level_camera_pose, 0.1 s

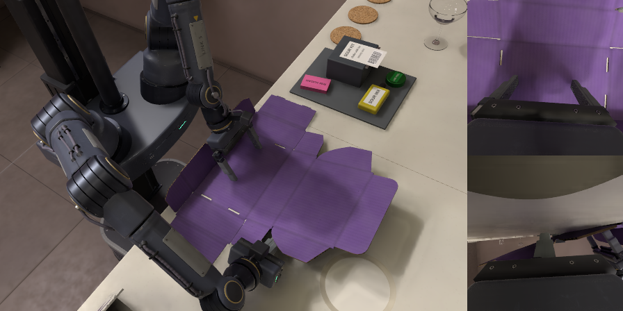R 8 924 452, 50 46 74, -83 -1 56, 0. L -60 922 687, 36 90 -25, -56 0 -83, 110. Base. Camera 940, -8 79 61, 100 10 0
R502731363550546574417499556000 L485731422536590475444500417110 B500500500

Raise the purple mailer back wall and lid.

R503726367549542577416499554000 L485732422535590475444499417110
